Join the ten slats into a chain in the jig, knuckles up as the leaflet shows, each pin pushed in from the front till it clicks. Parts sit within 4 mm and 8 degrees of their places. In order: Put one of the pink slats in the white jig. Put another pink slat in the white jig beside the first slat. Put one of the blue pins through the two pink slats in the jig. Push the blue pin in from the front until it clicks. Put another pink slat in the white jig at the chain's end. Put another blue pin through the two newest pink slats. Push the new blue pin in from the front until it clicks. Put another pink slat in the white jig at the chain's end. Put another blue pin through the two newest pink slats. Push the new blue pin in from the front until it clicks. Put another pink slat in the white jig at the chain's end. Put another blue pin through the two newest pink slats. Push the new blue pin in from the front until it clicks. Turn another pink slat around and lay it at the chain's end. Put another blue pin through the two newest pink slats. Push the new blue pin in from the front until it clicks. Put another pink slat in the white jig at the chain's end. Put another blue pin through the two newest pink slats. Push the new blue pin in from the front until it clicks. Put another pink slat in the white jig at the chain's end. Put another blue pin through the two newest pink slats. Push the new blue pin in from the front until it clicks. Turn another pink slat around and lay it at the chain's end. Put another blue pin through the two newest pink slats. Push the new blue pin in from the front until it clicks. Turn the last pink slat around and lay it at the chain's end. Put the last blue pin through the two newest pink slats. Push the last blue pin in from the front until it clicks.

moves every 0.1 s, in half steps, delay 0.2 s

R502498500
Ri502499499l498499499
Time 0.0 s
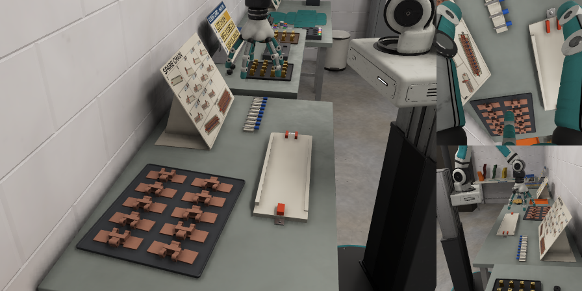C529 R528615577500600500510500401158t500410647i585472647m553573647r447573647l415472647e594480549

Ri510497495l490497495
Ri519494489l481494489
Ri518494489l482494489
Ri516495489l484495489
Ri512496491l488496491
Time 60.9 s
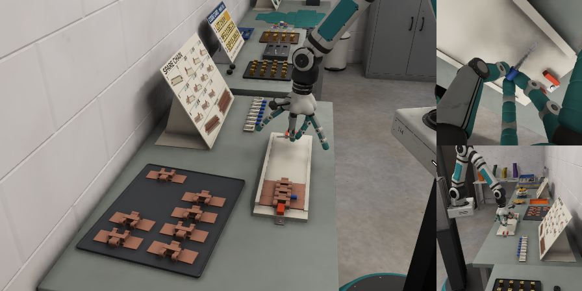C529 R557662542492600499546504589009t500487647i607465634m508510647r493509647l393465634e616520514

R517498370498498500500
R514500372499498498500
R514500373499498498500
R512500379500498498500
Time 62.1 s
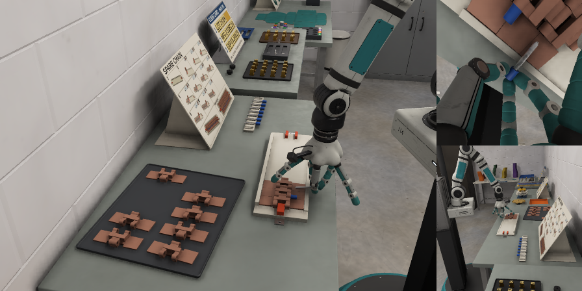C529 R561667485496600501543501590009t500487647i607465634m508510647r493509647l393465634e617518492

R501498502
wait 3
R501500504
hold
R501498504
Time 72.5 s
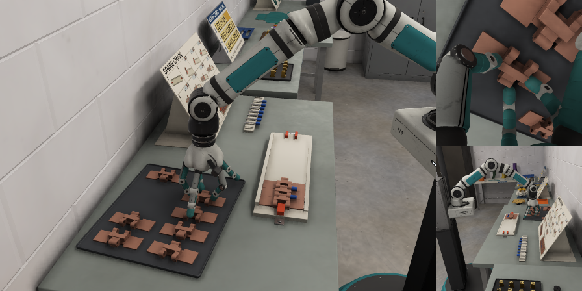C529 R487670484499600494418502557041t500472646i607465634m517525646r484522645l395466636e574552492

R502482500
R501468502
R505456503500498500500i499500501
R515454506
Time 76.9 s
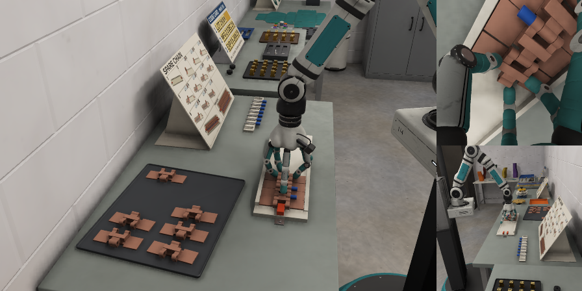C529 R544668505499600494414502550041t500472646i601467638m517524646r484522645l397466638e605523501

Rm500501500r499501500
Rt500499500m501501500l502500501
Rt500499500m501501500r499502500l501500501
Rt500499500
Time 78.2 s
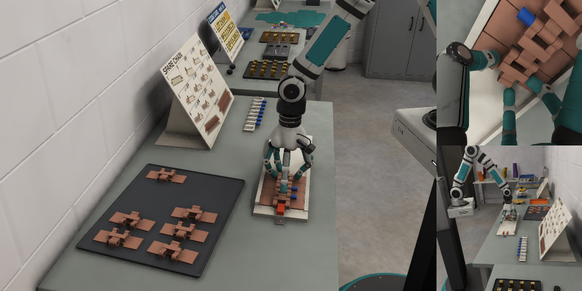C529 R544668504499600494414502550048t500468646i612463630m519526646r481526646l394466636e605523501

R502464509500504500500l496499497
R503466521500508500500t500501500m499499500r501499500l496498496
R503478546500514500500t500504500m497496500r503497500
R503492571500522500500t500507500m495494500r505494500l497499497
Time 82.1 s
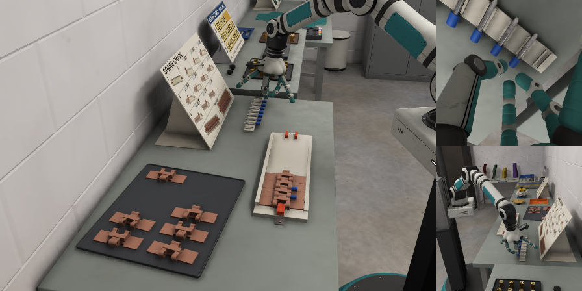C529 R545665635488599494550511586017t500483647i612464629m510513647r490513647l388464629e604560562

R496520499501498502500
R500516498
R502508499
R502500499500500500500
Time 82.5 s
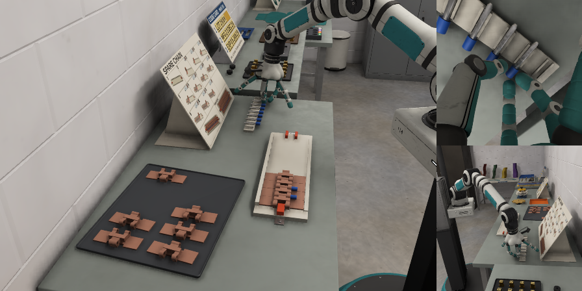C529 R544670636488599494549511586017t500483647i612464629m510513647r490513647l388464629e603564563

hold
Rt500504500m498497500r502497500
Rt500506500m497496500r503496500
Rt500506500m497495500r504496500
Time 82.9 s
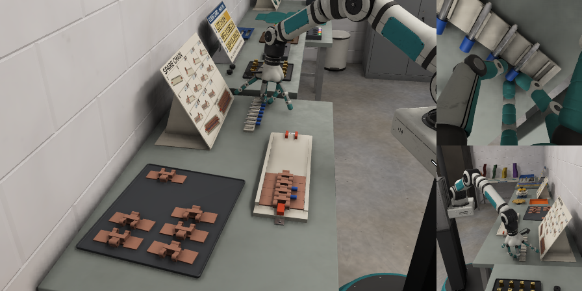C529 R544671636488599494549511586017t500483647i612464629m510513647r490513647l388464629e603564563

Rt500506500m496495500r504496500
Rt500501499m499499499r504495499
Rt500503498i499500501m498497498r502498498l500500501
Ri497501503m498497497l501500501
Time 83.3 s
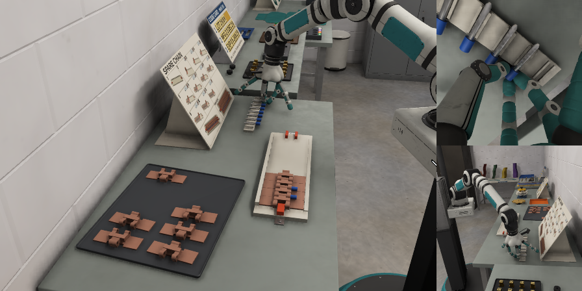C529 R544671636488599494549511586009t500488648i612464629m508511648r493510648l388464629e603564563

Ri496501504r500500498l503501503
Rr501499499l505501504
hold
Ri500500499l503501503
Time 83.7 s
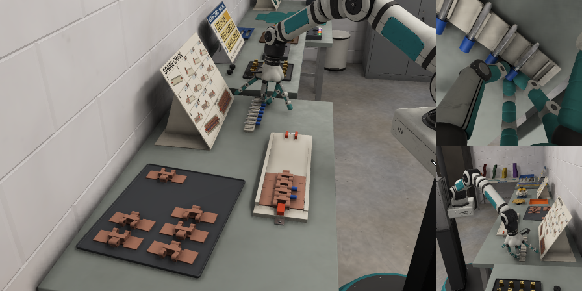C529 R544671636488599494549511586009t500488648i611464631m508511647r493509647l389464630e603564563

R500490498
R500474498
R503460497
R504454491i503499497l499500499
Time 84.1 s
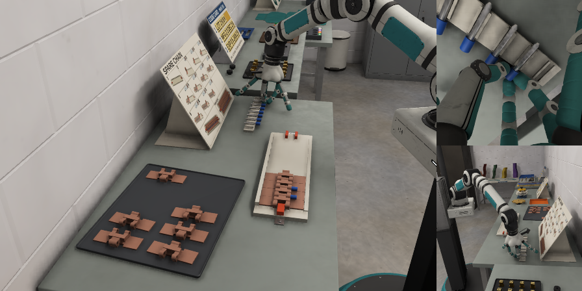C529 R544671636488599494549511586009t500488648i607465634m508511647r493510647l392465633e603564563

R507460473
R510472445
R513486417500498498500l501500501
R518494391
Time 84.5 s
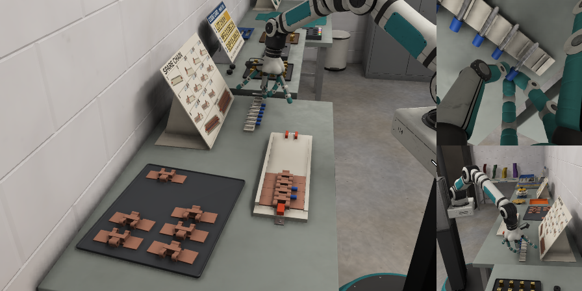C529 R544663633488599495549511586009t500488648i605466636m508511647r493510647l392465634e604558560

R521498377502498499500
R523496372502498499500t500504498l499499499
R523498372500498498500
R523498372500498498500
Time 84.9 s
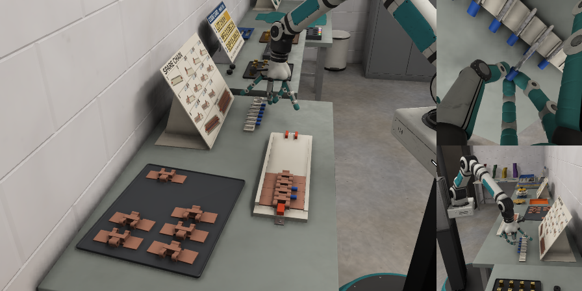C529 R547661612489599496548509587009t500488648i605466636m508511647r493510647l393465634e607542548

R521498371500498498500
R521498371500498498500
R523500372501498496500
R523500372
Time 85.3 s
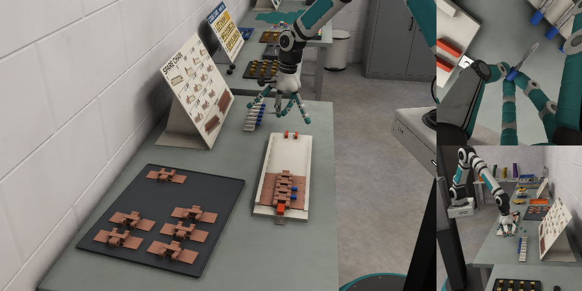C529 R551661585490599497547507588009t500488647i605466636m508511647r493510647l391464633e611530533

R521498371500498498500
R521498371
R523498372500498498500
R523500372
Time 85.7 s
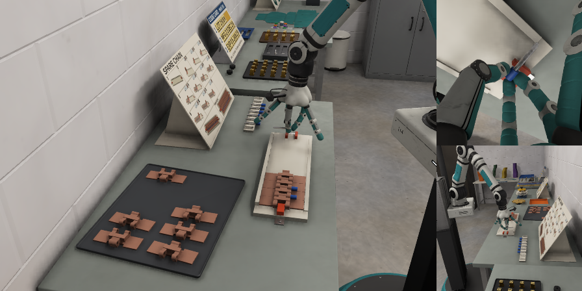C529 R556662557492600499546505589009t500488647i605466636m508511647r493510647l391464633e615522519

R520500373499496498500
R520500373499496498500
R520498375500498498500
R521498377
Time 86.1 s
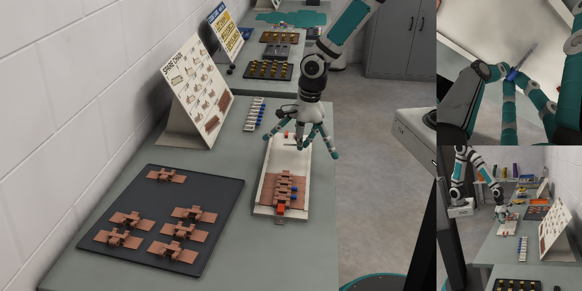C529 R560662529493600500545503589009t500488647i605466636m508511647r493510647l391464633e620517507

R516504390498498500500
R510514414499498498500
R503520441
R498522467
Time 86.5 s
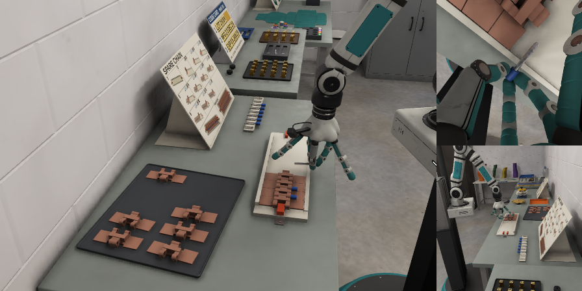C529 R564662504494600501543502590009t500488647i605466636m508511647r493510647l391464633e625515498

R495520486
R495514495498500500500
R498508500
hold
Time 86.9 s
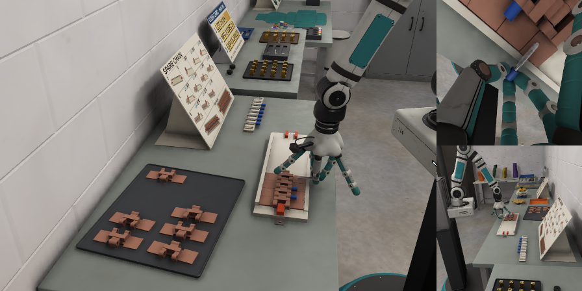C529 R564667495495600501543501590009t500488647i605466636m508511647r493510647l391464633e620517495

hold
hold
hold
hold
R501498504
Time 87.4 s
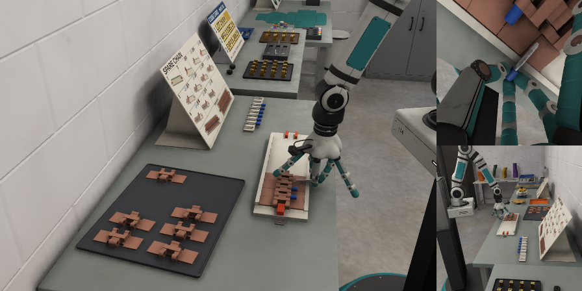C529 R563668494495600501543501590009t500488647i605466636m508511647r493510647l391464633e618517495

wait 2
R501500502
hold
R500500500500502498500
R497498497500508494500
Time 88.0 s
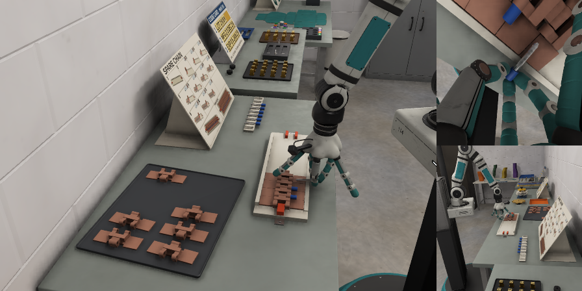C529 R563668495495600501543501590009t500488647i605466636m508511647r493510647l391464633e618517495

R493498494498514491500
R493498494498514491500
R495498497498510493500
R498500500499506498500
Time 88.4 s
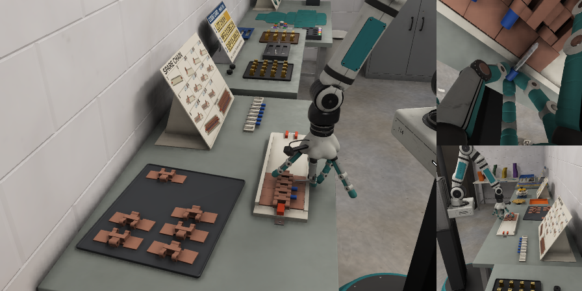C529 R562668494500600500549500587009t500488647i605466636m508511647r493510647l391464633e616518495

R495500503
R495498503500500500500
R493498502
R493498502
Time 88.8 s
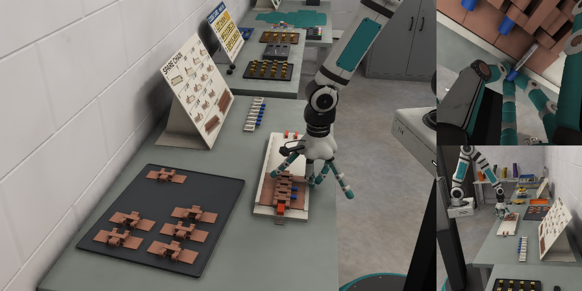C529 R561668493502600499552499585009t500488647i605466636m508511647r493510647l391464633e614519495

R493498504
hold
hold
hold
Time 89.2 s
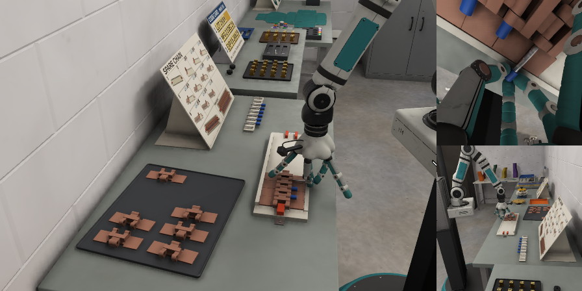C529 R560668494503600499552499585010t500488647i605466636m507512647r491510648l391464633e613519495

R504498499
R513498499
R514498502500494502500
R513500505501488504500
R509500506501486504500
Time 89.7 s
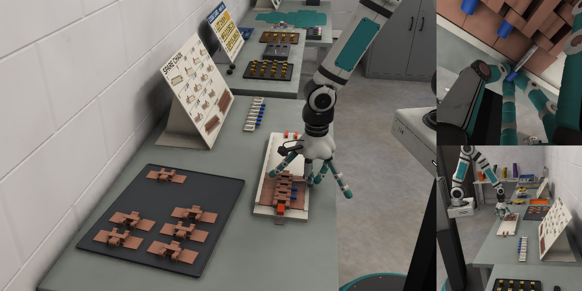C529 R561668493502600500552499585009t500489647i605466636m508511647r492510647l391464633e614519495

R506498508501488502500m499497499r503498498
R504498507500492502500
hold
hold
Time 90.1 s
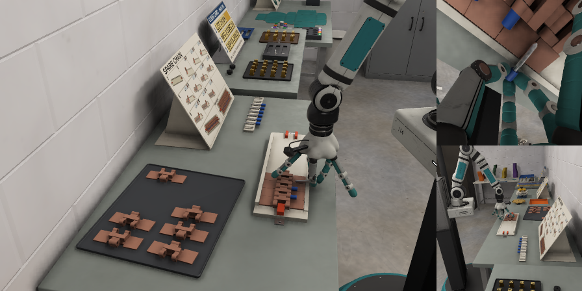C529 R563668494500600500544500590009t500489647i605466636m508511647r492510647l391464633e616518495

hold
R499500496501514504500
R498500491502528509500
R498498491500526506500
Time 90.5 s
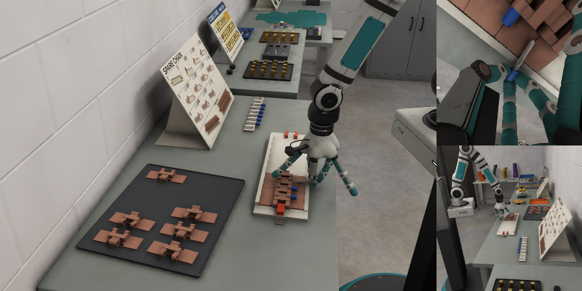C529 R563668495499600500543500590009t500489647i605466636m509511648r493510647l391464633e616518496

R499498496499518504500
R498498500
R498498501500502502500
R495498503
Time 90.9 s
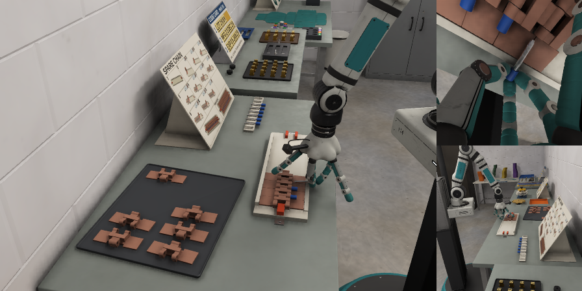C529 R562668493495600501558502582009t500489647i605466636m509511648r493510647l391464633e617518495

R493500502
R493500502
R493498502
hold
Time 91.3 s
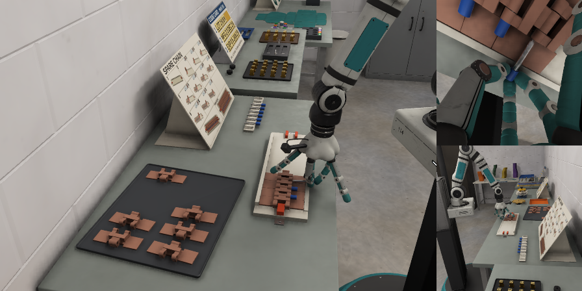C529 R561668493495600501559502581009t500489647i605466636m508511648r493510647l391464633e616518495

R500500502
hold
Rt500502499m497497498r501498499
R500500502t500503499m497496498r502498499
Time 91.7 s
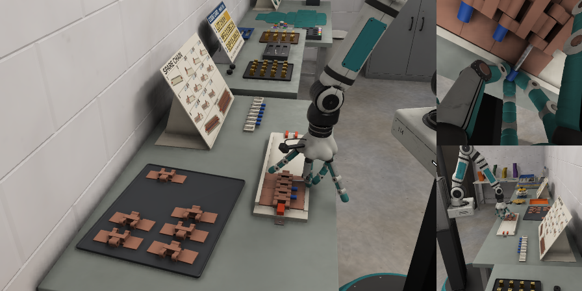C529 R560668493495600501558502581009t500489647i605466636m508511648r493510647l391464633e616518495

R493500504500500498500t500503498i504499497l500501500
R484498504501500496500
R480498505499500496500i503499498l501501501
R478500505499500498500m497496497l502501502
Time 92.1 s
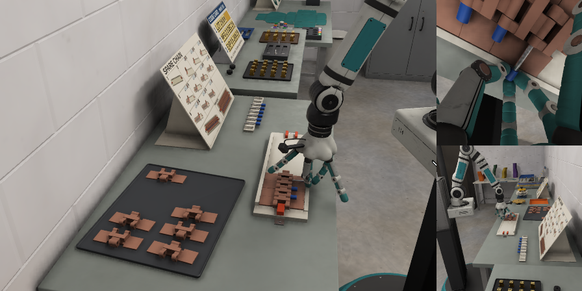C529 R558668494495600501559502581009t500488647i606466635m508511648r493510647l392465633e614519495

R482500506
R482500506t500503499m499496498r503498498
R486500505t500501500m500498500r502499499l500500499
Rt500499500m501500501r501500500l498499499
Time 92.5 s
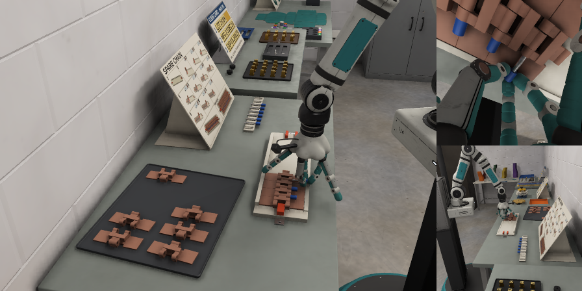C529 R555668494498600501559501581010t500488647i608465634m506512647r490510648l393465634e612520495

Rr501500500
Rm502500500r501501500
Rt500499499m502501499r502501499
Rt500497500m503503500r501503499
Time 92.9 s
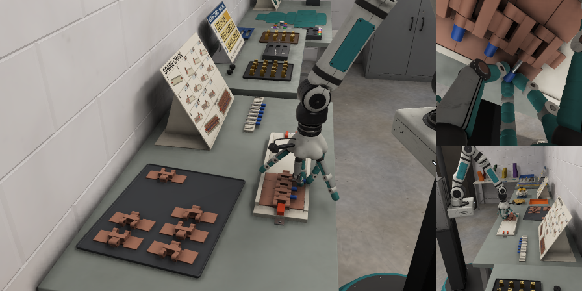C529 R554668494498600501559501581012t500487647i608465634m506512648r489511648l393466635e611520495

Rt500494500i501500499m505504500r500505499l498499499
R500500502t500496500i503499497m503502500r501504499l497499497
R500500502500500500500i504499496m503501500r502503499l497499497
R504498501500498500500r503502499l497499497
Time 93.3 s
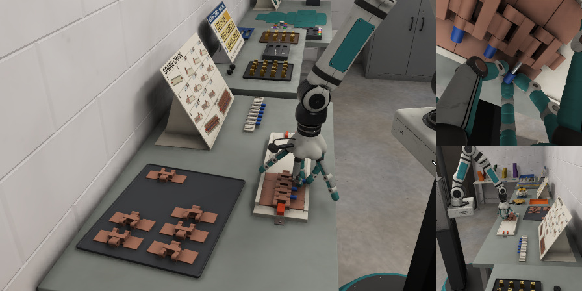C529 R554668494498600501559501581018t500484647i608465634m508514647r487513647l391465633e611520495

R518498501499482498500i503499498m501500500r503501499
R531498502499466496500
R531498510499456496500r500498500
R524498519500454498500
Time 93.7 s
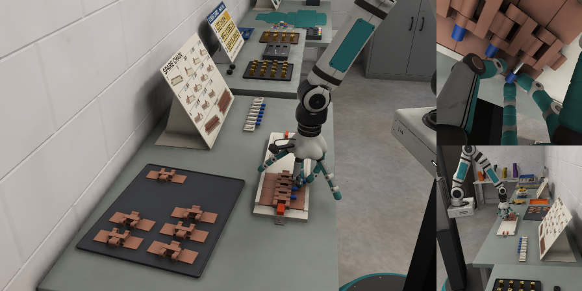C529 R555668494498600501554500584022t500482647i612464630m511515647r490517646l388464630e612520495

R513498520500464500500
R504500517500478500500
R490500514500490500500
R479500509
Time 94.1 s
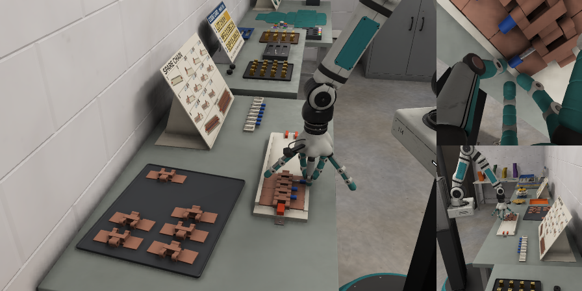C529 R560668497500600500526500596021t500482647i613463629m511515647r490515646l388464629e614519496

R473498508
R471498507
R471498507
R478498507
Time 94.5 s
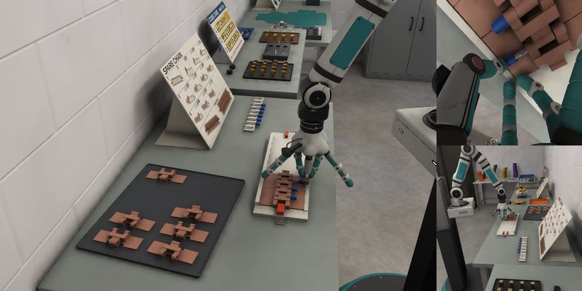C529 R557668499501600500522500598020t500482647i613463629m511515647r490515646l388464629e612520497

R486498505
hold
R502498500
R511498499
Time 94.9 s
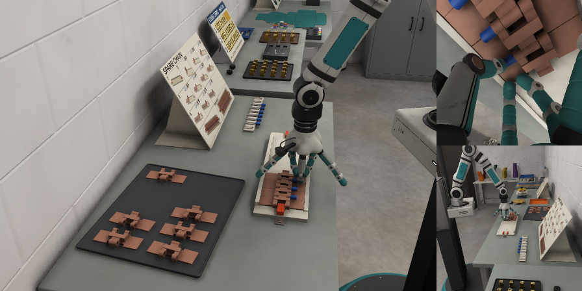C529 R554668500501600500521500598020t500482647i613463629m511515647r490515646l388464629e610521497

R513492499
R511488499
R506490500
R504496501
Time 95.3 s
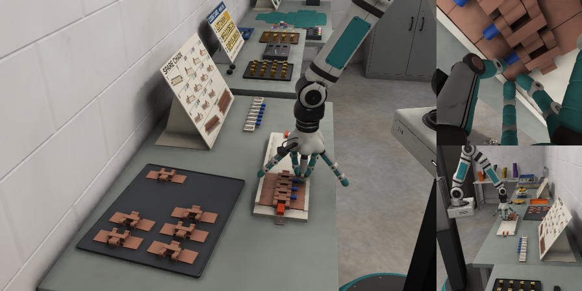C529 R555667499500600500522500598020t500482647i613463629m511515647r490515646l388464629e612520497

hold
hold
R501484502
R500472500t500498500m501501500r499501500
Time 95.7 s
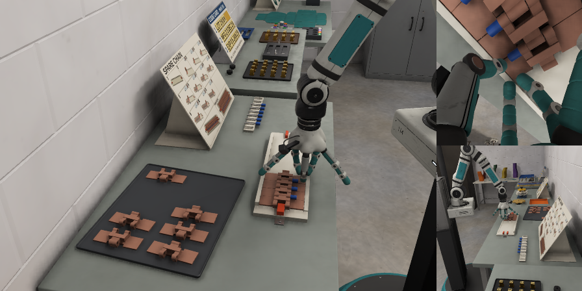C529 R555666499500600500522500598020t500482647i613463629m511515647r490515646l388464629e613519497

R491470496498494500500t500495500m503504500r497504500
R476478490498488500500t500492500m505507500r495507500
R451486481500478500500t500490500m506509500r493509500
R429496471498466500500t500489500m507509500r493509500
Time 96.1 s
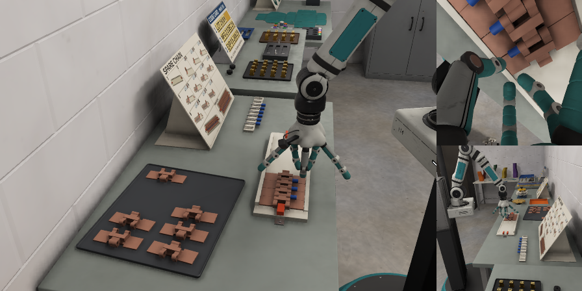C529 R554661498500600500519500598026t500478647i613463629m512517647r488517646l388464629e616518497

R407500462498456501500t500491500m506508500r494508500
R390500455497448503500m504505500
R384500452497444503500
R384500452498444501500
